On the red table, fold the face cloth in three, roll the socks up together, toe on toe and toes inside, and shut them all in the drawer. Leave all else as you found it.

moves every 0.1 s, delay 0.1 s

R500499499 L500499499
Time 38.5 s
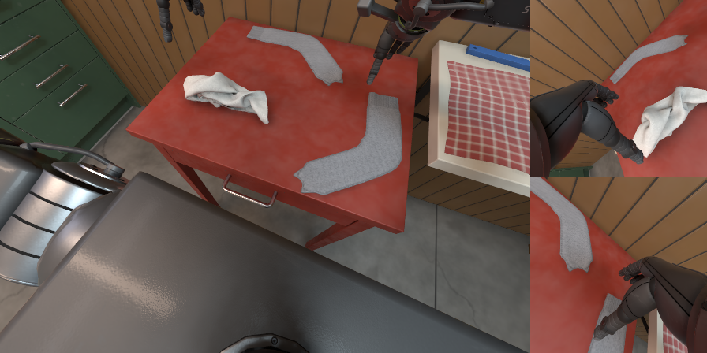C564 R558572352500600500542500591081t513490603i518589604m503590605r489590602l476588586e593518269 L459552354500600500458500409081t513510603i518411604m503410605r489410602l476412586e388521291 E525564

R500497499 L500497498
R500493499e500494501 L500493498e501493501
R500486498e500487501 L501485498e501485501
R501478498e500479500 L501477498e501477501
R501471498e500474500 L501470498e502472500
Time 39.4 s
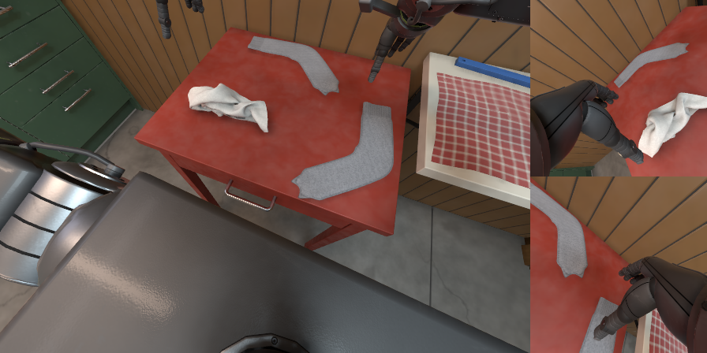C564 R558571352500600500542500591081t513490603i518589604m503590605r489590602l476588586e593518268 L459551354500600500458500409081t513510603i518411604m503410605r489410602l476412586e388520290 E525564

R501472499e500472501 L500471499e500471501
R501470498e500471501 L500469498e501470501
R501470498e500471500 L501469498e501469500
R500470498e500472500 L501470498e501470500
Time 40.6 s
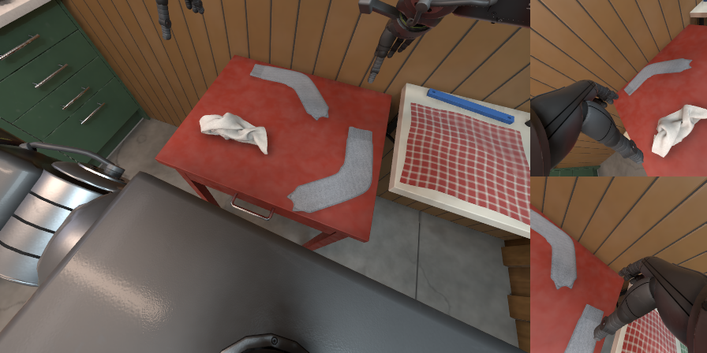C564 R558571352500600500542500591081t513490603i518589604m503590605r489590602l476588586e593518269 L459551354500600500458500409081t513510603i518411604m503410605r489410602l476412586e388521290 E525564

R500497499
L501498498
hold
hold
hold
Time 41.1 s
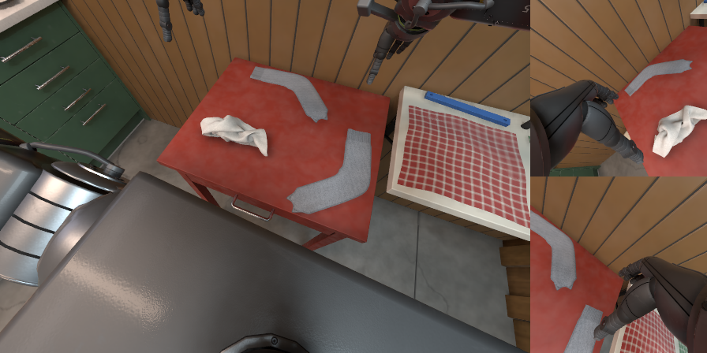C564 R558572352500600500542500591081t513490603i518589604m503590605r489590602l476588586e593518269 L459552354500600500458500409081t513510603i518411604m503410605r489410602l476412586e388521290 E525564

hold
B497506501
B490517502
B483529504
B477540505
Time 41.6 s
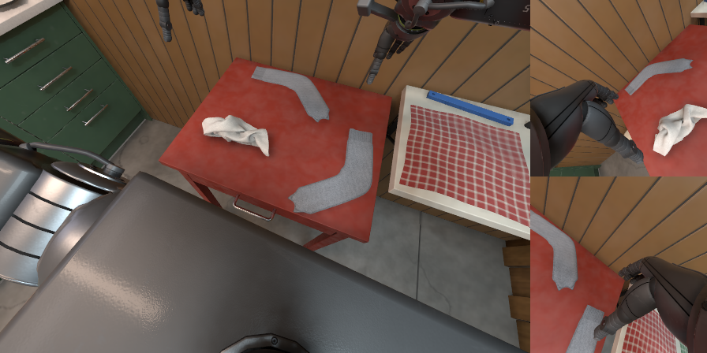C564 R558572352499600500542501591081t513490603i518589604m503590605r489590602l476588586e590518268 L459552354499600500458499409081t513510603i518411604m503410605r489410602l476412586e385521290 E525564

B473547507
B470551507
B470551507
B473548506
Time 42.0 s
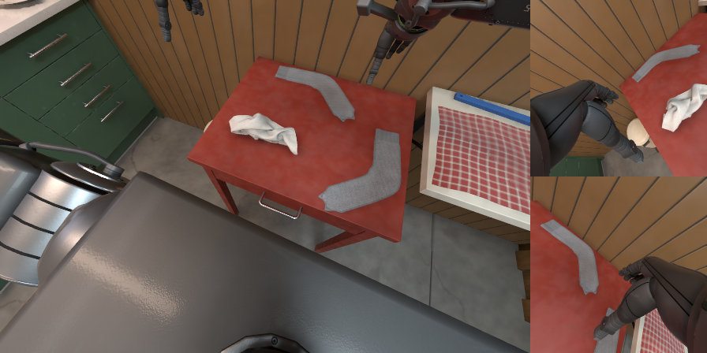C564 R558572352500600500542500591081t513490603i518589604m503590605r489590602l476588586e593518268 L459552353500600500458500409081t513510603i518411604m503410605r489410602l476412586e388521290 E525564

B477541506
B482531504
B489519503
hold
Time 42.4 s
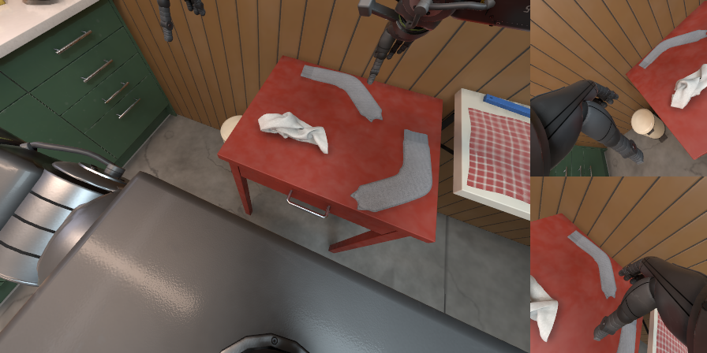C564 R559572352501600500542500591081t513490603i518589604m503590605r489590602l476588586e595518268 L460552354500600500458500409081t513510603i518411604m503410605r489410602l476412586e390520290 E525564

hold
hold
hold
hold
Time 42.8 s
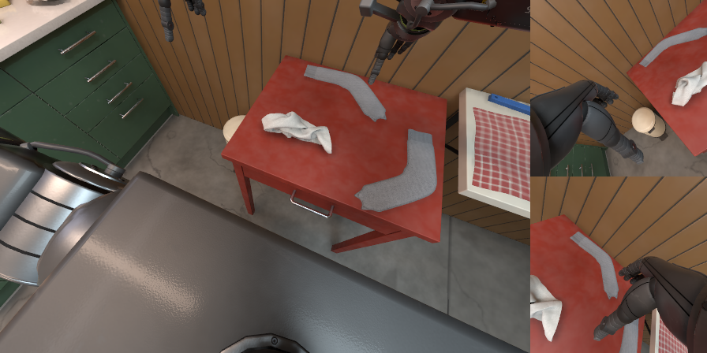C564 R559572352500600500542500591081t513490603i518589604m503590605r489590602l476588586e592518268 L460552354500600500458500409081t513510603i518411604m503410605r489410602l476412586e387520290 E525564

hold
hold
hold
hold
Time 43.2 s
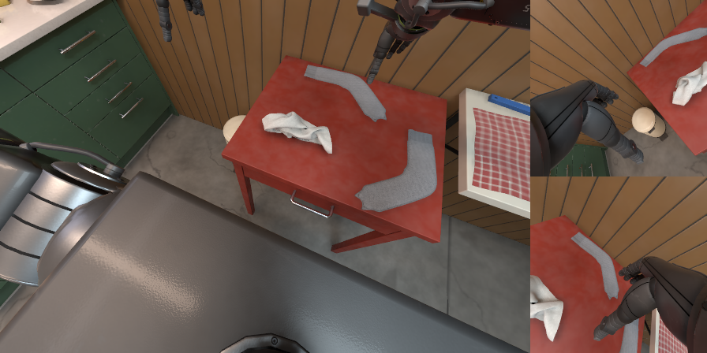C564 R558572352500600500542500591081t513490603i518589604m503590605r489590602l476588586e593518269 L459552354500600500458500409081t513510603i518411604m503410605r489410602l476412586e388521290 E525564

hold
hold
hold
E488497
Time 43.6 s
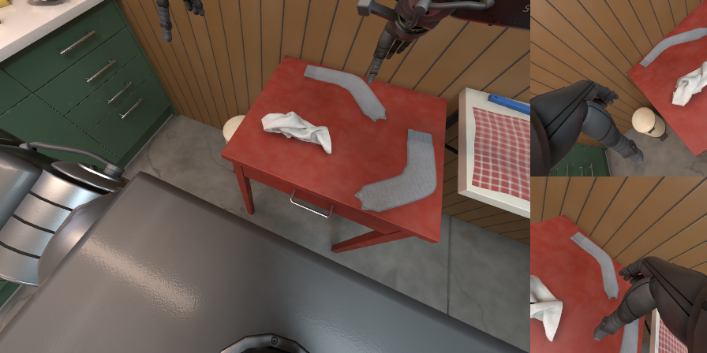C564 R558572352500600500542500591081t513490603i518589604m503590605r489590602l476588586e593518269 L459552354500600500458500409081t513510603i518411604m503410605r489410602l476412586e388521290 E525564

E462490
E432482
E414477
E416478
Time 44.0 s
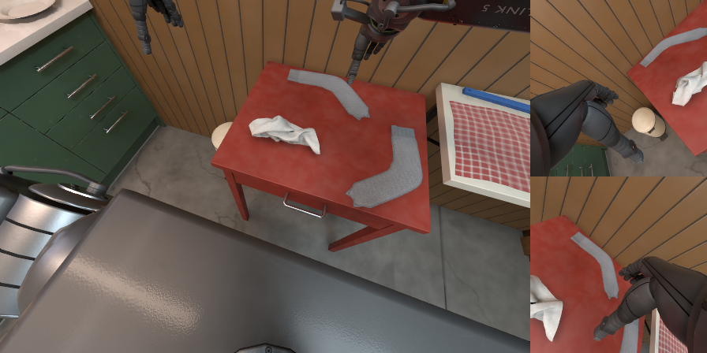C562 R543572358500600500530500595081t513490603i518589604m503590605r489590602l476588586e588519280 L445553347500600500470500405081t513510603i518411604m503410605r489410602l476412586e382521276 E518562

E441484
hold
hold
hold
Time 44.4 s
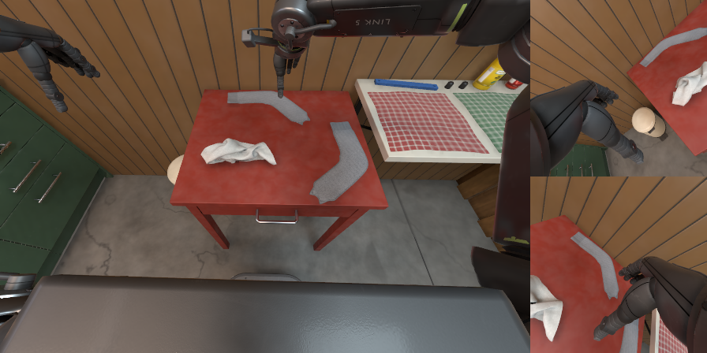C558 R505574365500600500501500600081t513490603i518589604m503590605r489590602l476588586e571520303 L414554327500600500499500400081t513510603i518411604m503410605r489410602l476412586e375523240 E501557

hold
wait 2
R505503497t500501501i500499501m500498500r500498500l500499501 L505502500t500499500i500501500m500502500r500502500l500501501
R508505496t500507501i500493501m500493500r500493500l500495503 L508505500t500493501i500507501m500507500r500507500l500505503
R508505496t500511501i500488501m500488500r500488500l500491504 L508505500t500488501i500512501m500512500r500512500l500509504
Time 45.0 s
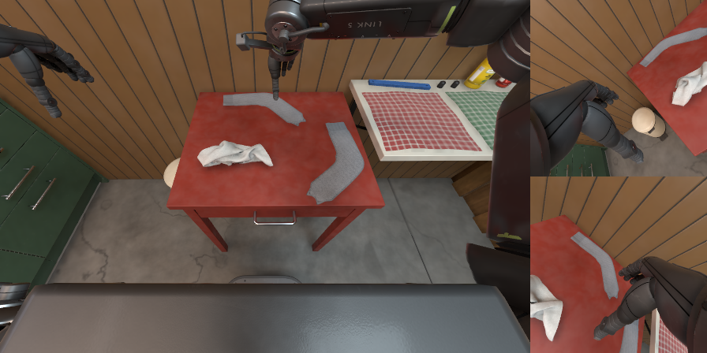C557 R504574365500600500500500600081t513491604i518587605m503588605r489588602l476587586e570520304 L413554326500600500500500400081t513509604i518412605m503412605r489411602l476413586e375523238 E500557

Rt500514501i500490500m500488500r500488500l501491504 Lt500485501i500514501m500512500r500512500l501509504
Rt500512500m500488500r500488500l501492503 Lt500488500i500512500m500512500r500512500l501508503
Rt500512500i500493499m500488500r500488500l500491502 Lt500499500i500499500m500501500r500506500l500505502
Rt500505500i500490500m500495500r500495500l500492501 Lt500494500i500502500m500502500r500507500l500507501
